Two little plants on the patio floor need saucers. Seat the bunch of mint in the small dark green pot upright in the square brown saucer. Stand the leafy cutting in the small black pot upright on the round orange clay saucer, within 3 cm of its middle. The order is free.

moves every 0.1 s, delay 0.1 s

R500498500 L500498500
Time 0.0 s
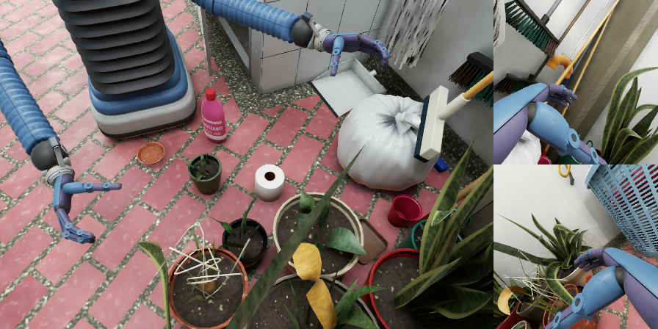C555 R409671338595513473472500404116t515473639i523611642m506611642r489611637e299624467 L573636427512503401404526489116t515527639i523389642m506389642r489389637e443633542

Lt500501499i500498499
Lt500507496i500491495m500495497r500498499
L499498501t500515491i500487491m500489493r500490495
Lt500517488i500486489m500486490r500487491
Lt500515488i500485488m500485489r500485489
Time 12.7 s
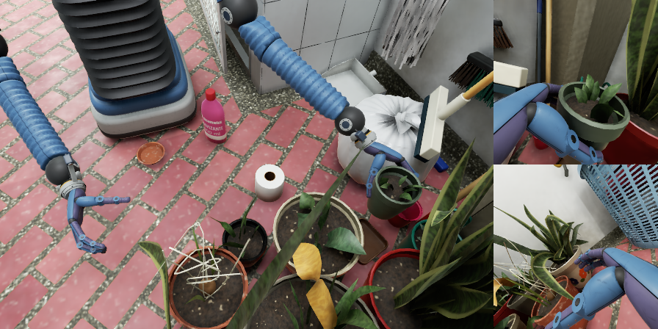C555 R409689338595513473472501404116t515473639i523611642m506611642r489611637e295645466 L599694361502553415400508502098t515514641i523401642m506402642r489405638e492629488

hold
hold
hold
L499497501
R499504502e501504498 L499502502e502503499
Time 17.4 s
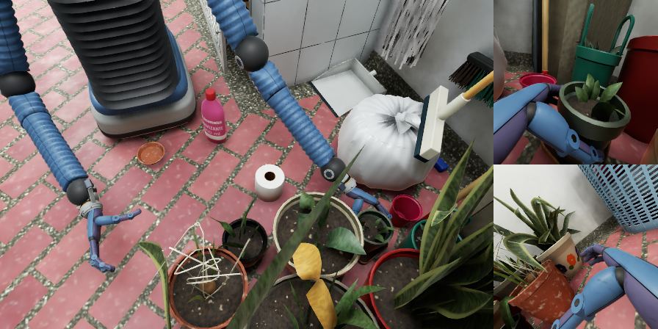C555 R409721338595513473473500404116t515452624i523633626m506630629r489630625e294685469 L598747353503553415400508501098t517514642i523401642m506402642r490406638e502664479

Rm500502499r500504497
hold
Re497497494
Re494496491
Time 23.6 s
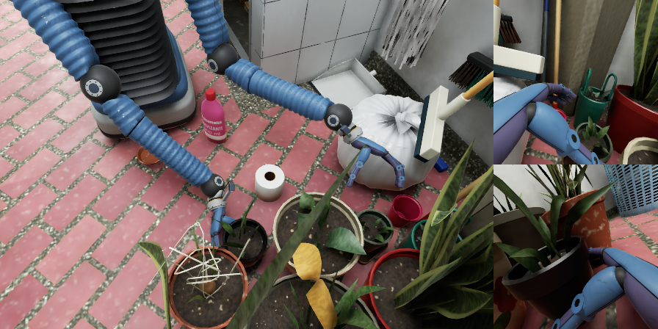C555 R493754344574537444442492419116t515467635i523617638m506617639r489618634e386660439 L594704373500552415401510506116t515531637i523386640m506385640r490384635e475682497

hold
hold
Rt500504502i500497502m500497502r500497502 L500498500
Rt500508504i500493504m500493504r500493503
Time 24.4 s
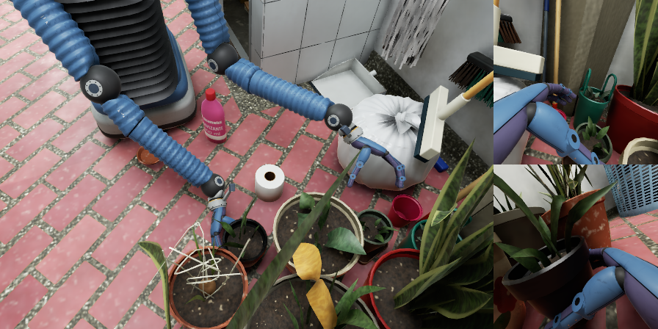C555 R493754344574537444442492419116t515475639i523611641m506607642r490605638e386660439 L594704373500552415401510506116t515531637i523386640m506385640r490384635e475682497

Rt500512504i500493501m500498500
Rt500525507i499487502m500496500
R500493502t500526507i499486503m500493501
R501486504t500527507i499478503m500485500
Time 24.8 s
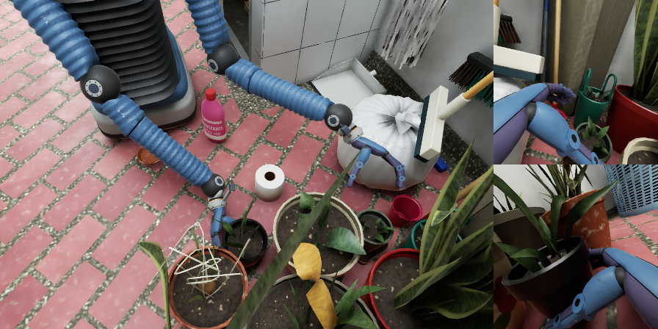C555 R493753344574537444442492419115t515479641i522611641m506607642r489605637e386660439 L594704373500552415401510506116t515531637i523386640m506385640r490384635e475682497

R498480510500498500500t502526506m500483500r500497500e464515491
R492476518500496500500t504527506r500494500e446521490
R482476525500493500500t505529507m501484500e435522491
R472480532499487499500e424520491
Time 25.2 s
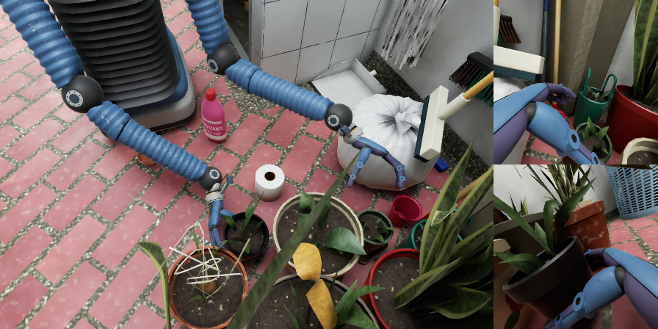C555 R491747350576538447445492417115t513479641i522610642m505607642r489602637e370667436 L594704373500552415401510506116t515531637i523386640m506385640r490384635e475682497

R463485536499483499500e418515489
R458491539500480499500e419510488
R458493538500479499500e424502488
R457494537499480498500e431495488
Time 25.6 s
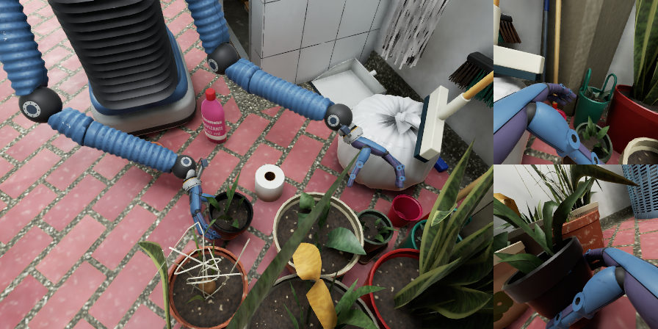C555 R479742364585538463463492407115t514478641i522610642m505606642r489602637e336673431 L594704373500552415401510506116t515531637i523386640m506385640r490384635e475682497

R457495537499480498500e437491488
R457496537500480499500e441489490
R458496536500480499500e445486491
R458495537500481499500e449484492
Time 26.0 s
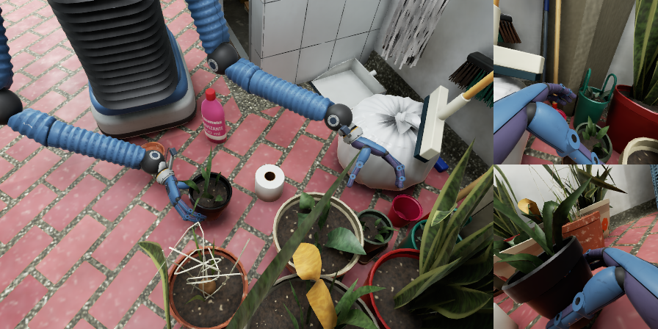C555 R459741383592538491494492401115t514478641i522610642m505606642r489602637e308670427 L594704373500552415401510506116t515531637i523386640m506385640r490384635e475682497

R457496536500482499500t504528506r500496501e453483493
R458496537501482499500e456483494
R459496537501482500500e460481494
R459496537500483500500e464479492
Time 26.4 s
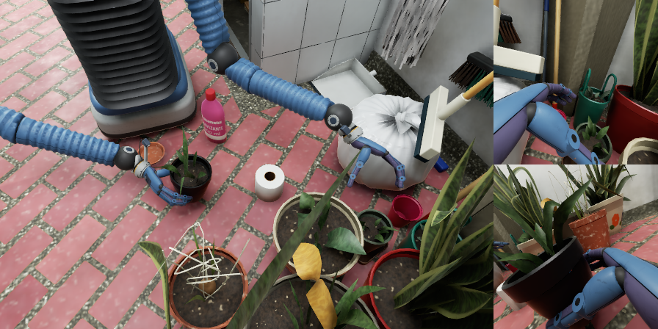C555 R442739400592537515519492402114t515479641i522609642m505606642r489601638e287663424 L594704373500552415401510506116t515531637i523386640m506385640r490384635e475682497

R458495536500484499500e469477489
R458496537500485499500t502526506e473476487
R459497537501485500500e477475485
R460498537501486500500e482475484
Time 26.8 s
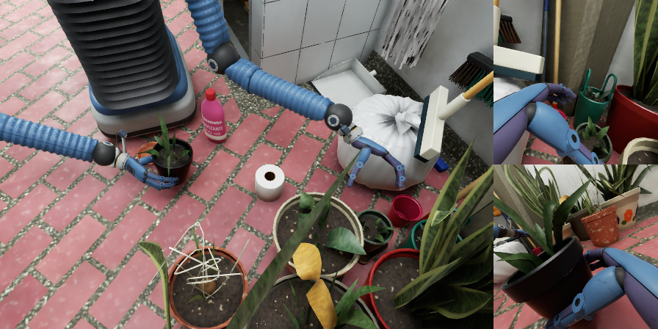C555 R424738416586537534540491409114t515478641i522609642m505606642r489601638e272653421 L594704373500552415401511506116t515531637i523386640m506385640r490384635e475682497

R459499538500486500500e485476484
R459500538500487499500e488478485
R461502537501488500500
R466505534501489500500
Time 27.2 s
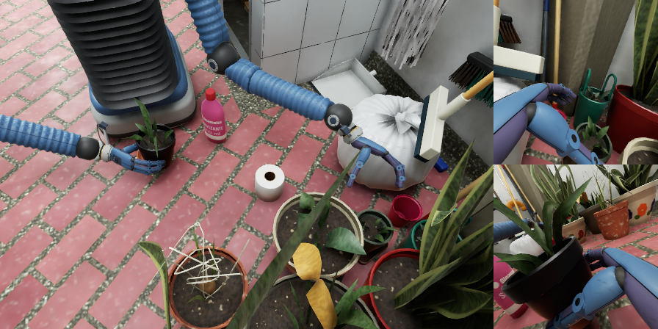C555 R407739433579537549556491417114t514478640i522609642m505605642r489600638e263644416 L594704373500552415401511506116t515531637i523386640m506385640r490384635e475682497

R473506528501491500500
R481507520500494500500
R489505511500496500500
R496502505
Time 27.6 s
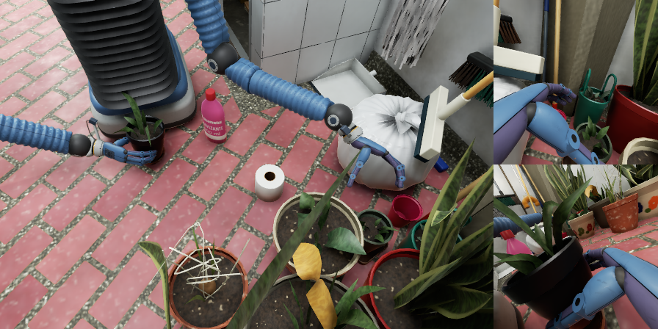C555 R397742444573537557564492423114t514478640i522609642m505605642r489600638e260640414 L594704373500552415401511506116t515531637i523386640m506385640r490384635e475682497

R499499501
hold
hold
Rt503527506i500480502r499498500
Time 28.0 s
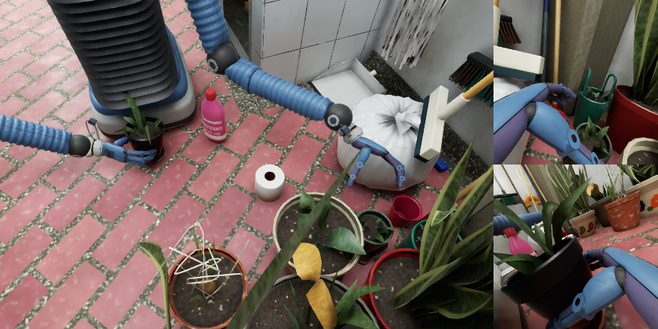C555 R396743445572537558565492425114t514478640i522609642m505605642r489600638e261640414 L594703373500552415401511506116t515531637i523386640m506385640r490384635e475682497

hold
R500498500
R501498500
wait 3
R499503500504500495500
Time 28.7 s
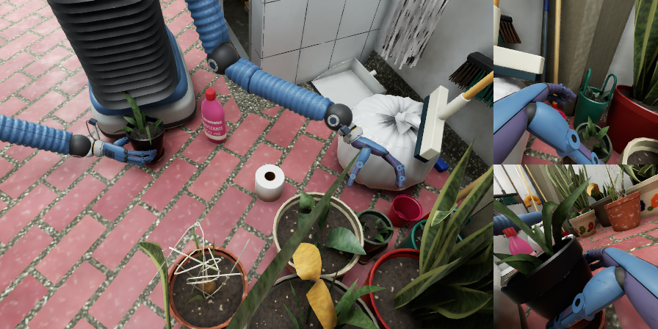C555 R397743445572537558565492425113t514479641i522609642m505605642r489600638e261640414 L594704373500552415401511506116t515531637i523386640m506385640r490384635e475682497

R499508500507500491500e523510493
R499510500507500491500e524512495
R499509500506500493500e520512499
R499507500503500496500t503525506r500497500e514510501
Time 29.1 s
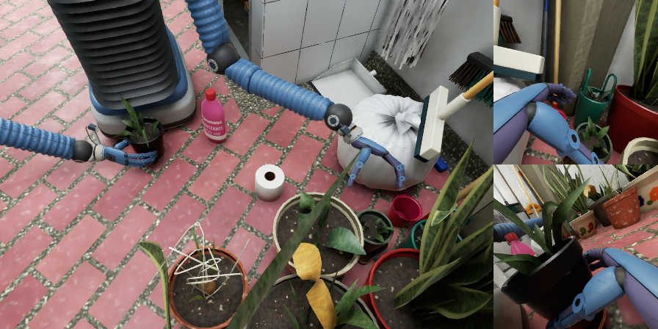C555 R396746445575526561564491424113t514479641i522609642m505605642r489600638e267643412 L594704373500552415401511506116t515531637i523386640m506385640r490384635e475682497

R500505500501500498500
R500502500
hold
Rt500525506m502487501
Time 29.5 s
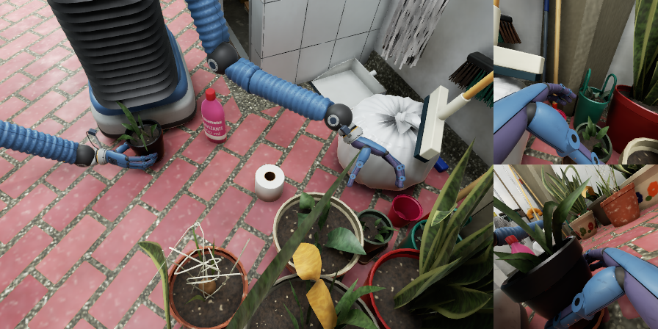C555 R396748445576521561564491424114t517478641i522609642m505605642r489600638e271645412 L594703373500552415401511506116t515531637i523386640m506385640r490384635e475682497

hold
Rt498525506
R500500501t499512503i500490501m500493500r500499500
Rt500501500i499500500m499500500r500501500
Rt500499500
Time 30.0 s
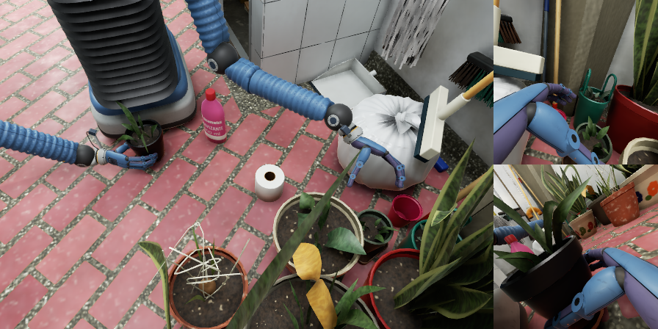C555 R396749445576522561564492424114t517478640i523609642m506605642r489600638e271645412 L594704373500552415401511506116t515531637i523386640m506385640r490384635e475682497

Ri500501500m500501500r500501500
Rt499499500m500501500r500501500
R500498500i500501500r500502500
Rt499498499i500504498m500505500r500506500
Rt498493496i500508496m501509498r500512499
Rt497490494i501511494m501510496r501515496
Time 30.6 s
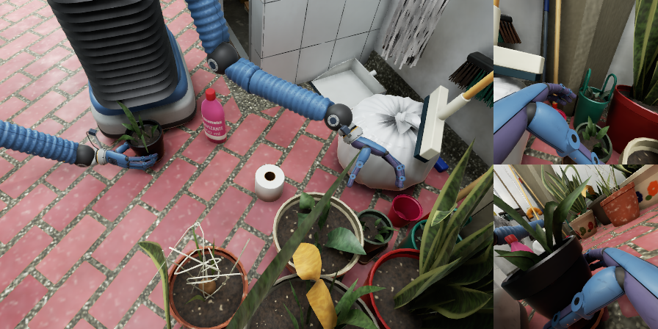C555 R396749445576521562564491424116t517473639i522613641m505609642r489603638e271645412 L594704373500552415401511506116t515531637i523386640m506385640r490384635e475682497

Rt498494496i501506496
Rt500499499i500500499m500502498
Ri500497502
Rt500499500i500497502
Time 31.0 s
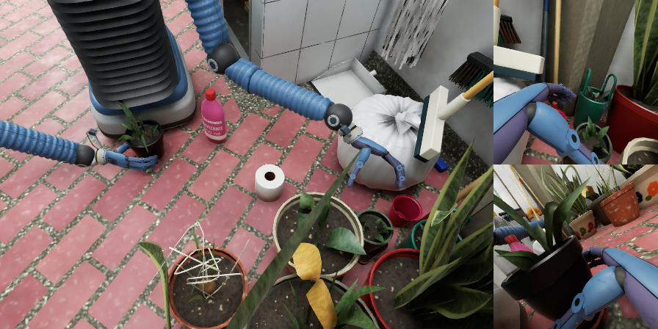C555 R396749445576521561564491424116t515467635i523621636m506618638r490618634e271645412 L594704373500552415401511506116t515531637i523386640m506385640r490384635e475682497

hold
hold
hold
R497498497
R492497492
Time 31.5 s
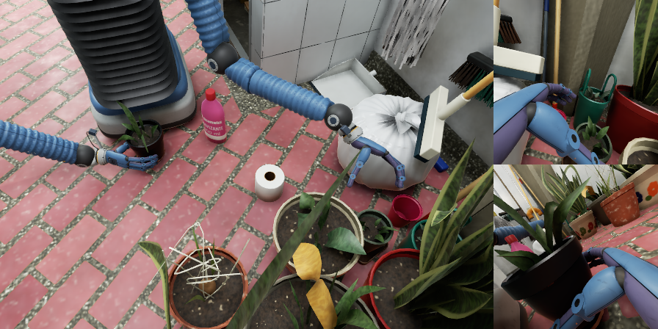C555 R396749445576521561564491424116t515466635i523618638m506618638r490618634e271645412 L594704373500552415401511506116t515531637i523386640m506385640r490384635e475682497

R485494485
R477491477
R470489470e487479489
R465489466e487477488
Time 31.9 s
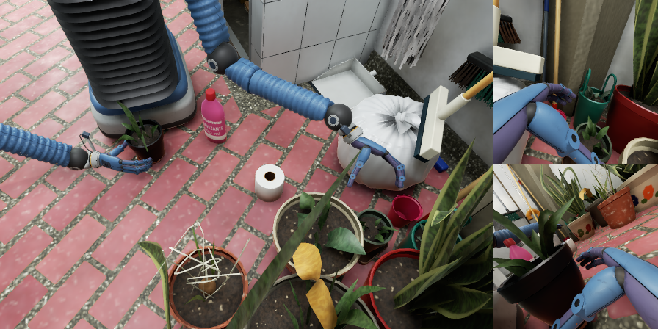C555 R390747439576521561564491424116t515466635i523618638m506618638r490618634e267641411 L594703373500552415401511506116t515531637i523386640m506385640r490384635e475682497

R466489466e487478490
R468489469e488480492
R475490475e489486497
R483493483e489494504
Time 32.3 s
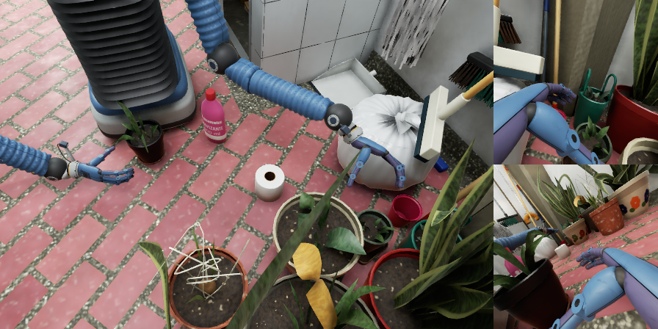C555 R376743425576521561564491424116t515466635i523618638m506618638r490618634e261631406 L594703373500552415401511506116t515531637i523386640m506385640r490384635e475682497

R490496490e491500507
hold
hold
hold
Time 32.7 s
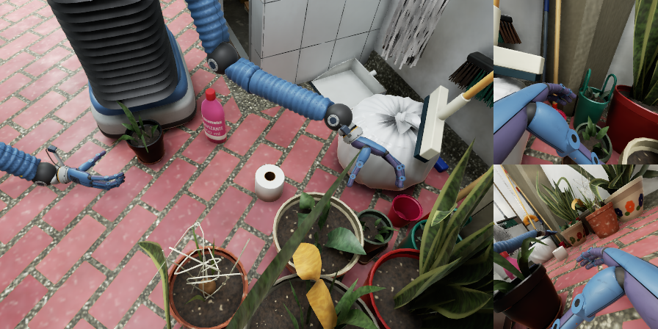C555 R371742420576521561564491424116t515466635i523618638m506618638r490618634e257629408 L594703373500552415401511506116t515531637i523386640m506385640r490384635e475682497

R500498500
hold
hold
hold
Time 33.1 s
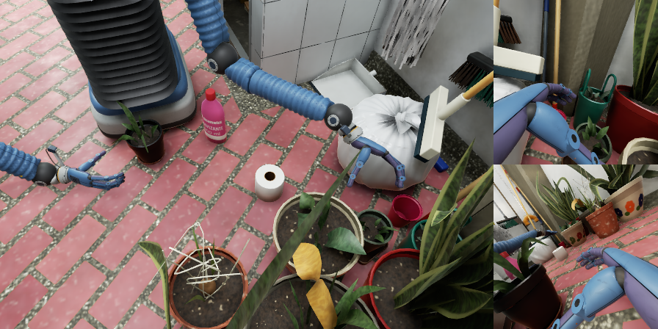C555 R371741420576521561564491424116t515466635i523618638m506618638r490618634e257629408 L594703373500552415401511506116t515531637i523386640m506385640r490384635e475682497

hold
hold
hold
hold
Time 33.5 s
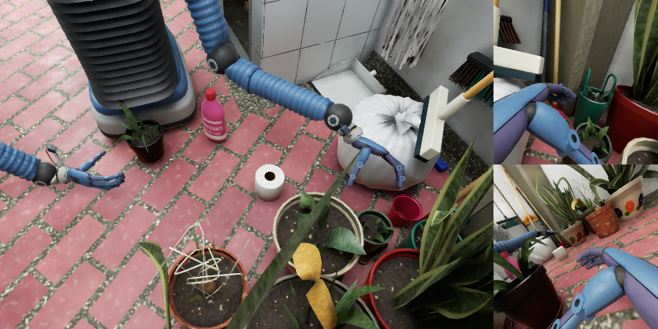C555 R371741420576521561564491424116t515466635i523618638m506618638r490618634e257629408 L594703373500552415401511506116t515531637i523386640m506385640r490384635e475682497

done
